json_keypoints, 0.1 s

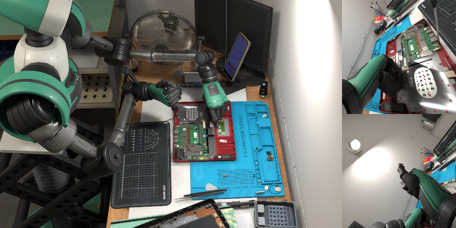R 463 80 218, 93 18 32, 15 -98 12, 0, tips 54 100 77, 23 46 56, 5 44 53, -12 42 46, -29 41 44. L 547 112 10, 1 -1 -100, -26 96 -2, 1, tips 18 -35 107, 18 -59 108, 6 -43 74, -10 -40 66, -22 -39 60. Base. Camera 439 -1183 1246, -2 73 -68, 100 -3 -6
{"right": {"points": [351.7, 58.3, 179.8, 461.9, 89.9, 216.5, 464.9, 70.3, 219.0], "thumb": [53.7, 99.7, 77.5], "index": [22.8, 46.0, 55.7], "middle": [5.4, 44.2, 52.8], "ring": [-12.1, 41.9, 46.5], "little": [-28.6, 40.6, 44.3]}, "left": {"points": [546.1, 113.4, 129.6, 544.5, 121.8, 9.5, 550.0, 101.6, 9.8], "thumb": [17.7, -35.2, 106.5], "index": [18.2, -59.0, 107.8], "middle": [6.3, -43.3, 74.3], "ring": [-10.0, -40.0, 65.9], "little": [-21.6, -38.6, 59.6]}, "base": [0.0, 0.0, 0.000]}

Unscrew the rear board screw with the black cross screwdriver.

{"right": {"points": [359.9, 54.9, 178.9, 469.1, 90.0, 215.5, 472.7, 70.5, 218.0], "thumb": [54.6, 99.6, 77.3], "index": [22.9, 47.6, 55.1], "middle": [5.3, 47.2, 52.1], "ring": [-12.3, 43.9, 46.1], "little": [-28.8, 41.5, 44.4]}, "left": {"points": [546.3, 112.4, 123.3, 543.5, 122.7, 3.2, 549.3, 101.3, 3.3], "thumb": [17.8, -35.0, 105.9], "index": [17.2, -61.5, 109.6], "middle": [6.2, -43.3, 74.4], "ring": [-10.0, -40.2, 65.8], "little": [-21.4, -38.6, 59.6]}, "base": [-0.2, -0.1, 0.000]}
